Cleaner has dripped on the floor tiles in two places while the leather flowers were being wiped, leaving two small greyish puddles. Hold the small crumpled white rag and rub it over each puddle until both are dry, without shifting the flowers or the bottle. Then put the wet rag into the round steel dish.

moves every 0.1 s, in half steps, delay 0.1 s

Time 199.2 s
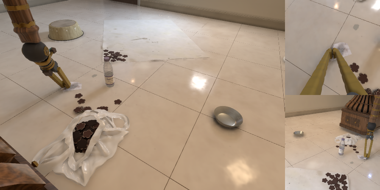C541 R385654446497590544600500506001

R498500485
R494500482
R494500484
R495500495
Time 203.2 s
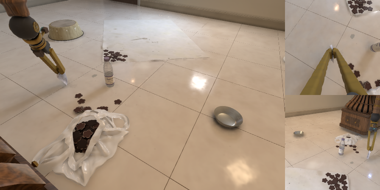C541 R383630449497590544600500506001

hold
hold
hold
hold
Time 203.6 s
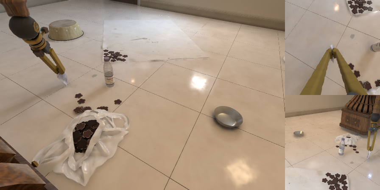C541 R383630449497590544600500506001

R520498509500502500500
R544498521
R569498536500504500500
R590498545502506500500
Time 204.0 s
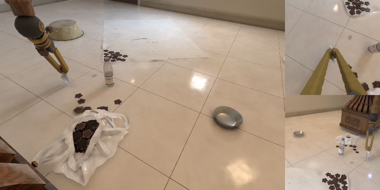C541 R391630454498590543600500504001

R599498550502506499500
R599498548502506499500
R599496550502508499500
R599498550502508500500
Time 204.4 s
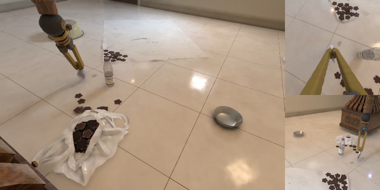C541 R413630465500589545600500499001

R595504551502506500500
R585514546502506499500
R548538537
R508560527
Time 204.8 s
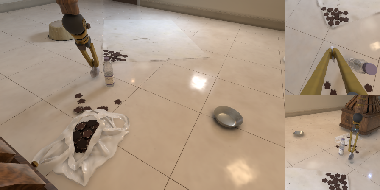C541 R430636475501589545600500496001

R467572516
R443574506
R440566501
R451554498
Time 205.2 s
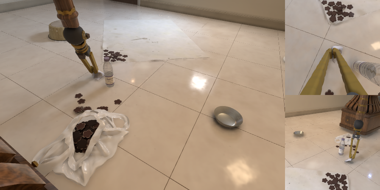C541 R421649477502589545600500496001

R464534487
R477516476
R485506478
R491502487
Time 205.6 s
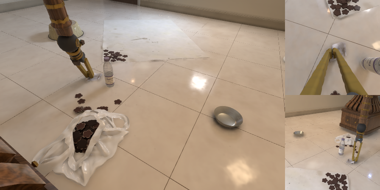C541 R415654473502589546600500495001

R494500507
R496498526
R497498538
R498498543
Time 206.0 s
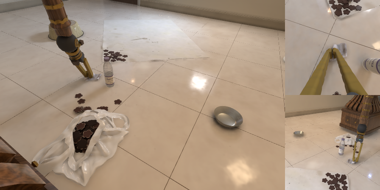C541 R414654477502589546600500496001

R496500534
R495498519
R493498496
R493498478
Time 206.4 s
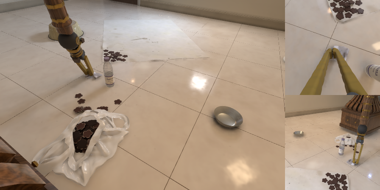C541 R412654481502589545600500496001

R493500463
R492500457
R492500467
R492500482
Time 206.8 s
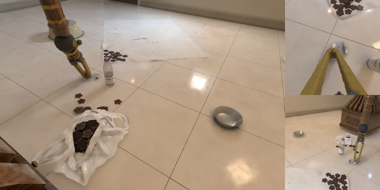C541 R411654474502589546600500496001

R494500500
R495498519
R495498536
R496500542
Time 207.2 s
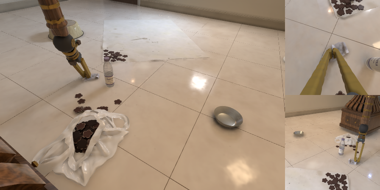C541 R410654478502589546600500496001

R497500536
R496498526
R493498502
R494498484
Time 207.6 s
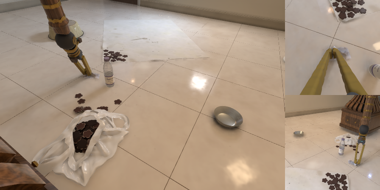C541 R408654481502589545600500496001

R494500476
R495500478
R497498487
hold
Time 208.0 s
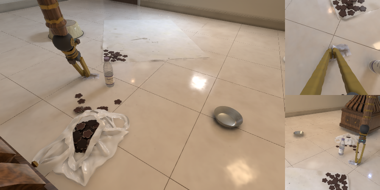C541 R408654478502589546600500496001

hold
hold
hold
R500500500
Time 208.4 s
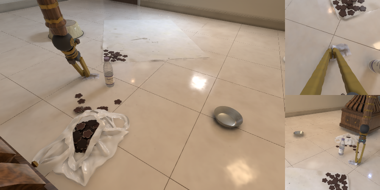C541 R408654478502589546600500496001

hold
hold
hold
hold
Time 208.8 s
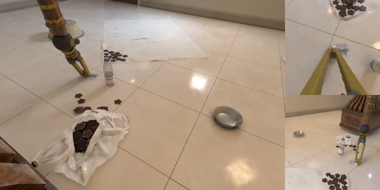C541 R408654478502589546600500496001

hold
hold
hold
hold
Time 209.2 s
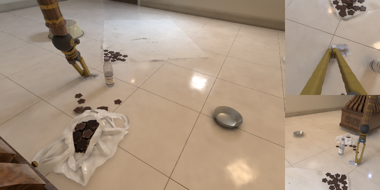C541 R408654478502589546600500496001

hold
hold
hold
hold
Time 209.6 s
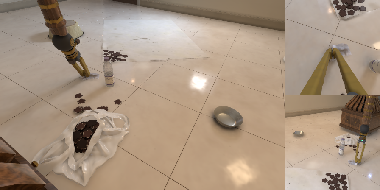C541 R408654478502589546600500496001

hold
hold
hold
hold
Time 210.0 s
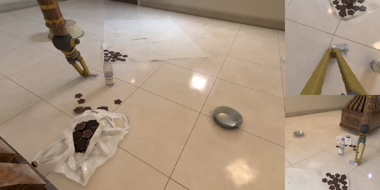C541 R408654478502589546600500496001

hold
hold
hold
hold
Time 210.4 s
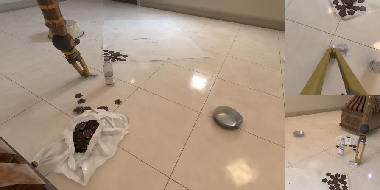C541 R408654478502589546600500496001

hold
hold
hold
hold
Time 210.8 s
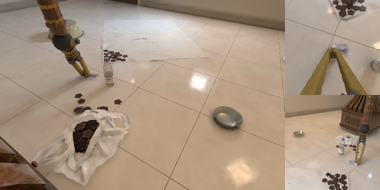C541 R408654478502589546600500496001

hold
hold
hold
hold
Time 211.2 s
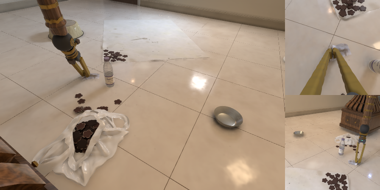C541 R408654478502589546600500496001

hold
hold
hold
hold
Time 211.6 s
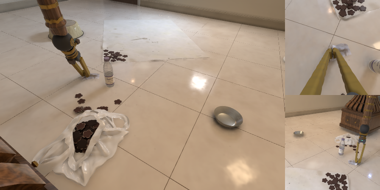C541 R408654478502589546600500496001

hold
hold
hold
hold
